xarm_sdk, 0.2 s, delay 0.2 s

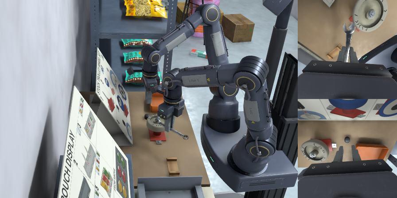R 415 -211 106, 0 0 -100, 0 -100 0, 26. L 376 34 120, 0 1 -100, -79 -61 0, 13. Camera 742 1247 1025, -19 -83 -52, -98 19 6
right.set_servo_cartesian([414.5, -211.3, 106.2, 179.9, 0.3, -0.1])
right.set_gripper_position(198)
left.set_servo_cartesian([375.6, 34.3, 120.4, -179.7, 0.2, -52.2])
left.set_gripper_position(99)

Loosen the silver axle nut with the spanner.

right.set_servo_cartesian([414.7, -211.3, 106.2, 179.9, 0.2, -0.1])
left.set_servo_cartesian([375.0, 10.5, 117.0, -179.7, 0.1, -70.0])
left.set_gripper_position(0)
